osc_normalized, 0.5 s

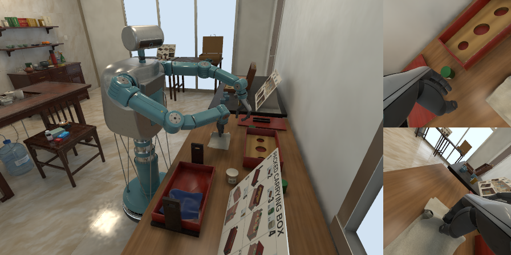R 529 47 43, 0 0 -100, -2 100 0, 0, tips 13 35 125, 20 49 125, 4 50 125. L 638 197 97, -41 -2 -91, -91 -4 41, 26, tips 15 -26 124, 21 -68 125, 4 -68 125. Base. Camera 661 -1033 664, -25 85 -47, 96 27 -3

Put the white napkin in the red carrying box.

[0.001, -0.001, 0.039, 0.000, 0.000, 0.000, 1.00, 0.000, 0.000, 0.000, 0.000, 0.000, 0.000, 0.000, 0.000, 0.000, 0.000, 0.000, 0.000, 0.000, 0.000, 0.000, 0.45, 0.000, 0.000, 0.000, 0.000, 0.000, 0.000, 0.000, 0.000, 0.000, 0.000, 0.000, 0.000]
